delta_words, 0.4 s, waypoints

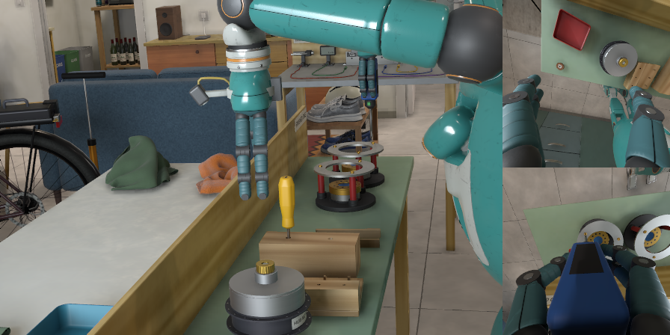R 292 393 2159, 1 100 -1, -30 -1 -95, 35, tips 0 -26 144, 12 26 146, -12 27 146. L -13 306 1098, 1 100 0, 7 0 100, 126, tips 0 75 145, 12 -74 147, -12 -74 147. Base. Camera 637, -2 26 96, 100 7 0

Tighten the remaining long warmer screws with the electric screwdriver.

R right 4 down 9 near 1 ccw 1 close 14t500531486i500473491m500475491 L right 0 tipaway 0 B500500500
